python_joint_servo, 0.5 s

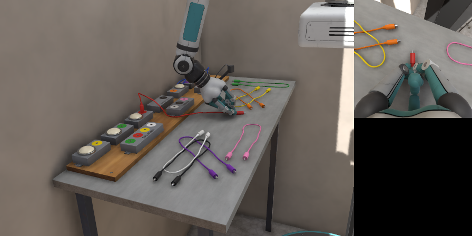R joints -3 68 96 -17 59 -43, 395 -43 24, -63 -30 -72, 28 78 -56, 24, tips 0 22 113, -6 5 130, 9 12 147, 15 -17 84, -14 -4 146. Torso joints 884. Base. Camera 78 1074 473, 41 -83 -38, -91 -42 -5
arm.servo_j([-0.061, 1.195, 1.669, -0.305, 1.025, -0.745])
arm.gripper.move(0.024)
arm.move_thumb(0.000, 0.022, 0.113)
arm.move_index(-0.006, 0.005, 0.130)
arm.move_middle(0.009, 0.012, 0.147)
arm.move_ring(0.015, -0.017, 0.084)
arm.move_little(-0.014, -0.004, 0.146)
torso.move(0.884)
base.move(0.000, 0.000, 0.000)

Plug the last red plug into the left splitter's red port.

arm.servo_j([-0.061, 1.224, 1.647, -0.308, 1.015, -0.742])
arm.move_thumb(0.000, 0.025, 0.111)
arm.move_index(-0.016, 0.005, 0.118)
arm.move_middle(0.007, 0.013, 0.147)
arm.move_ring(0.012, -0.017, 0.093)
arm.move_little(-0.014, -0.003, 0.147)
